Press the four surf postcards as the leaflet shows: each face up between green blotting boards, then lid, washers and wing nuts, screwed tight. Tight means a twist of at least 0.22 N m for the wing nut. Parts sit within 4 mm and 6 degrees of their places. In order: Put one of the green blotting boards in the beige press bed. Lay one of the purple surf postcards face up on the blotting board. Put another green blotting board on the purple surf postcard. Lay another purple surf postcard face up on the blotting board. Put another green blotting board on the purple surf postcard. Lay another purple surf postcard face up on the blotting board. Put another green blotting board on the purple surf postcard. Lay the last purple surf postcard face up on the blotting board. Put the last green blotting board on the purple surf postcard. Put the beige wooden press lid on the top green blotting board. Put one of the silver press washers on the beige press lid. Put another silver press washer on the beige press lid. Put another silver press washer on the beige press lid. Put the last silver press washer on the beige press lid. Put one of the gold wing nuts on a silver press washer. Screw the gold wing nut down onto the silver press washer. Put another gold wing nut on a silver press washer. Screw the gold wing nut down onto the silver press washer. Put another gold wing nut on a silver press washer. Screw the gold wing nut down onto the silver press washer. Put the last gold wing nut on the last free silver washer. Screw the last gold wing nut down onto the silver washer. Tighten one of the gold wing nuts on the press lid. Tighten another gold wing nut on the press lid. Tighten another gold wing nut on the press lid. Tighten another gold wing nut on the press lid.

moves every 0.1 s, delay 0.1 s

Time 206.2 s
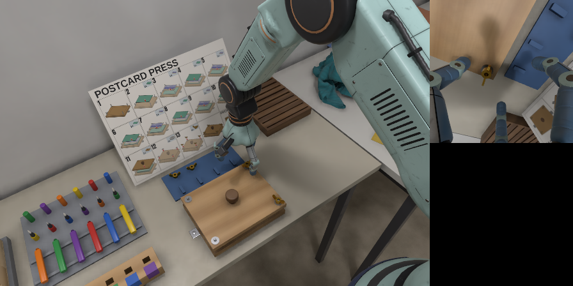C548 R504675397500600500454500589100t500442647i550529647m450529647e533544351

R488499506
R487500506
R486500512500500500500
R490500517
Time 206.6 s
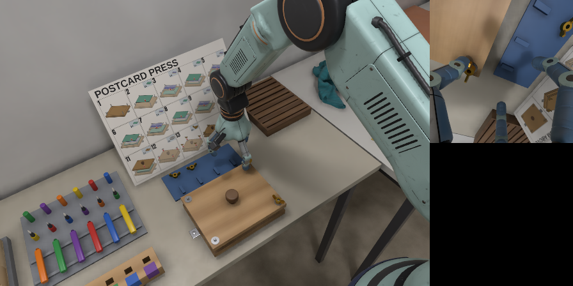C548 R498675401500600500454500589102t500439646i550529647m450529647e531549353

R500501520t500504500
R511500518t500505500
R519500510t500505500
R521500499t500503500
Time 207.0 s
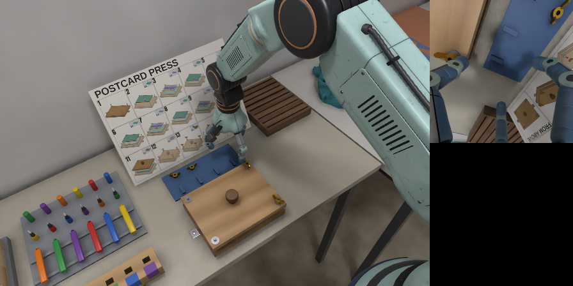C548 R499675408500600500455500589099t500442646i550529647m450529647e533551356

R518501488
R509501482t500498501
R499500479t500496501
R490500482
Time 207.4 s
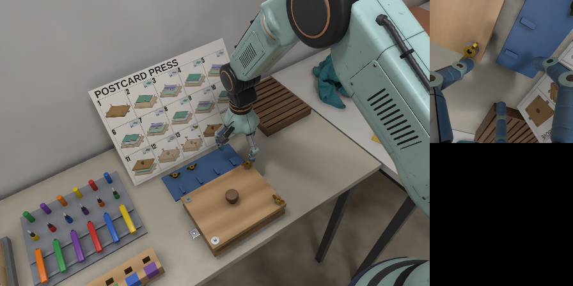C548 R505675405500600500455500589096t500447646i550529647m450529647e535548354

R482501489t500494500
R478501499t500496500
R480500510
R488500517t500501500
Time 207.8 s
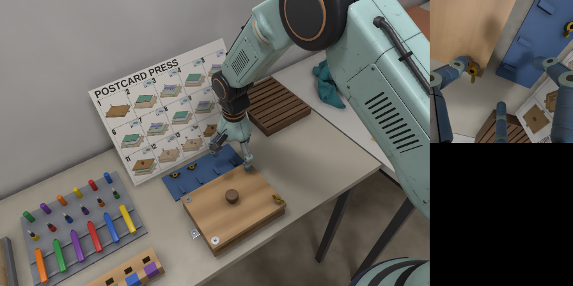C548 R498675400500600500454500589102t500438647i550529647m450529647e531549353

R498500521t500503500
R509500519t500505500
R517500512t500506500
R521501502t500505499
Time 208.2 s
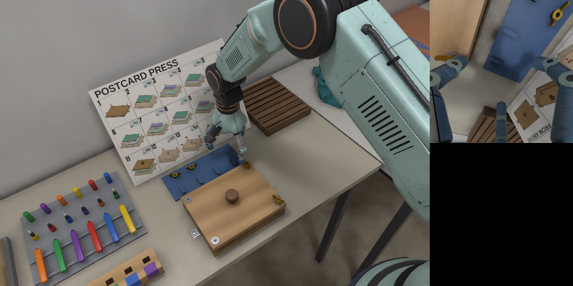C548 R499675408500600500455500589101t500440647i550529647m450529647e532551356

R519501491
R512500483
R503500479t500497500
R493500481t500495500
